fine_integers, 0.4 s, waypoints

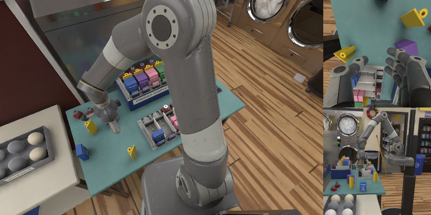R 418 276 1017, -4 -1 -100, 96 27 -4, 49, tips 0 -37 176, 30 35 178, 0 35 178, -30 35 178. Base. Head -14 56. Camera 9 139 1704, 54 -14 -83, -25 -97 0
41807,27569,101682,-18839,-24827,439,4880,0,-3718,17640,3034,3494,17838,0,3492,17817,-3034,3494,17796,0,0,0,-2522,9778

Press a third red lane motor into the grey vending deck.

52390,35819,100522,-12311,-28883,-126,5143,0,-3849,17632,3034,3588,17831,0,3586,17810,-3034,3588,17789,0,0,-3,-2516,9779
